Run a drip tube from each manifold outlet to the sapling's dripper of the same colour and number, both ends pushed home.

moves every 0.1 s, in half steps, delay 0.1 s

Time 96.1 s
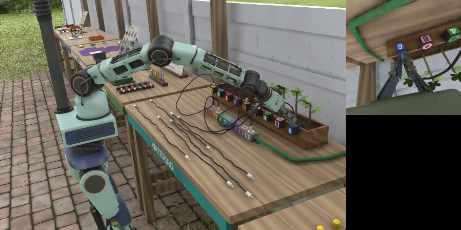C521 R610649604565570530460497592010e484564584

R496524501499500504500
R496530501498500506500
R494536500
R494538500499500508500
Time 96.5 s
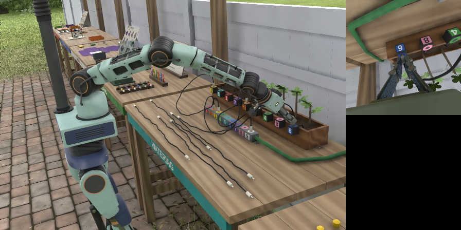C521 R610651604565570530460498592010e485565584

R492546499499498510500
R491554501498498512500
R491560501498498514500
R489568503495498515500
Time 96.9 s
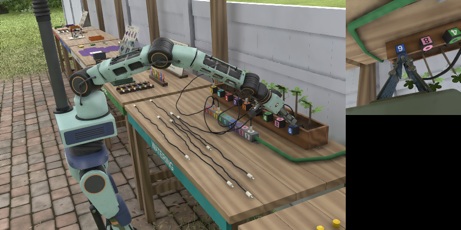C521 R610651604565570530460497592010e485567584

R489574503495498515500
R488578505497500516500
hold
R491564503
